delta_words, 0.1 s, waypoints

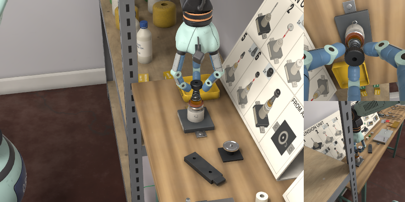R 83 595 948, 1 100 0, -84 1 54, 29, tips 0 -23 146, 20 11 146, -20 11 146. Camera 703, -2 56 83, 100 3 0

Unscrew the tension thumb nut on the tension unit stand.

R right 1 cw 50 open 2t500499500i500500500m499501500
